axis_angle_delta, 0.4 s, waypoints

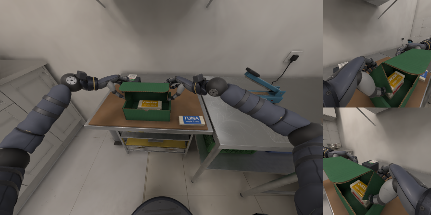R 577 -61 946, 8 72 -69, 91 23 35, 62, tips 15 8 124, 21 86 125, 4 86 125, -12 85 121, -27 83 111. L 600 137 946, -9 -71 -70, -82 45 -35, 62, tips 15 -8 124, 21 -86 126, 4 -86 125, -12 -85 122, -27 -87 110. Base. Head -3 43. Camera 133 -5 1259, 73 -4 -68, -6 -100 0

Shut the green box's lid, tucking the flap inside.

right position: -0.1 0.1 -0.4; rotation: -0.50 -0.86 0.11 0.2; gripper: 5.8; thumb: 0.2 0.2 0.0; index: 0.0 -0.2 0.0; middle: 0.0 -0.2 0.0; ring: -0.1 0.0 0.1; little: -0.1 0.3 -0.1
left position: 0.0 0.1 -0.3; rotation: -0.16 -0.26 0.95 0.3; gripper: 6.0; thumb: 0.1 0.1 0.0; index: 0.0 0.0 -0.1; middle: 0.0 -0.1 0.0; ring: 0.0 -0.2 0.0; little: 0.0 -0.1 0.0
base: 0.0 0.0 0.0
